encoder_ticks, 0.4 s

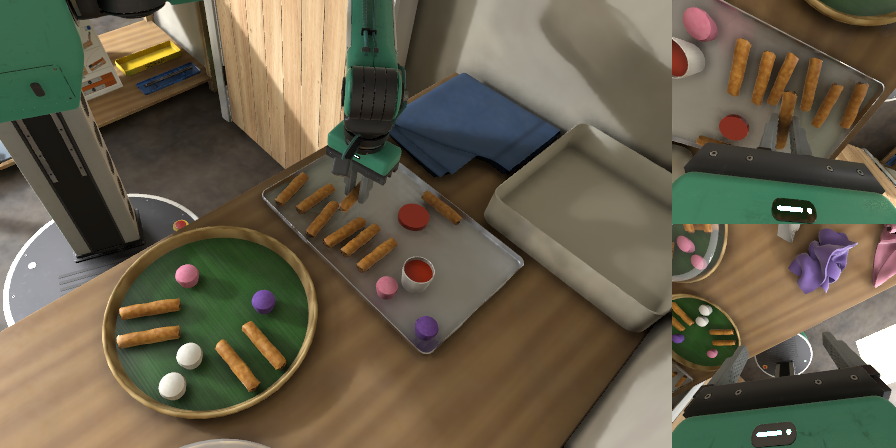R joints 108 31 -90 98 -74 96 -113, 568 -107 1052, 0 0 -100, 0 -100 0, 110. L joints 100 94 -107 117 86 -84 -34, 412 522 852, 0 0 -100, -84 -54 0, 17. Torso joints 549. Base. Camera 889 240 1475, -54 28 -79, 38 92 6
3271,2403,1019,3161,1207,3146,768,110,3186,3114,831,3381,3028,1092,1662,17,549,0,0,2048

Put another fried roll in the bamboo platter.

3278,2402,1014,3160,1212,3143,767,110,3218,2979,780,3452,3035,1118,1999,17,547,0,0,2048
